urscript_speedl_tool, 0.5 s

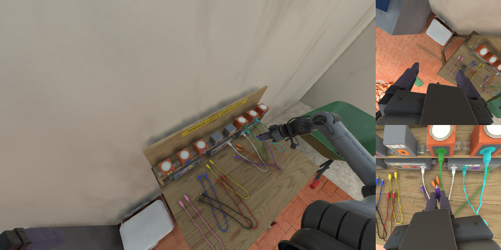R 443 642 407, -39 88 28, 68 7 73, 12. L -265 302 -67, 0 100 1, 53 0 85, 94. Base. Camera 826, 0 79 62, 100 0 0

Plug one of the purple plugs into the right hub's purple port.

speedl(in_tool([-0.011, 0.215, 0.000, -0.05, 0.02, 0.24]), a=5) # right
rq_move(255) # right
speedl(in_tool([0.000, 0.000, 0.000, 0.00, 0.00, 0.00]), a=5) # left
rq_move(0) # left
set_base([0.000, 0.000, 0.000])
